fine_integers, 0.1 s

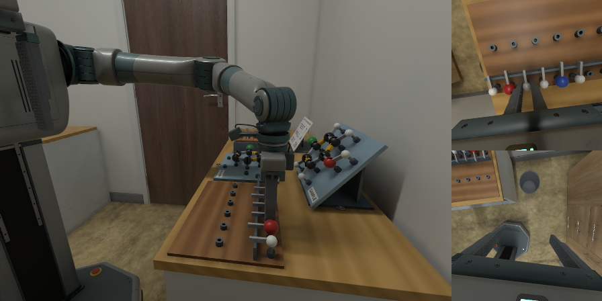R 453 -173 288, 0 0 -100, 0 -100 0, 128. L 737 168 36, 1 0 -100, -25 97 0, 20. Base. Camera 834 -285 337, -40 87 -29, 91 42 -2
45267,-17309,28788,31410,-15,-26,12800,73690,16762,3610,-4007,31086,-8,2035,0,0,0

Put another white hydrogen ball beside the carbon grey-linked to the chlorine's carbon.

45282,-17306,28783,31400,-15,-42,12800,73708,16756,4496,-4006,31087,0,1723,10,2,-5
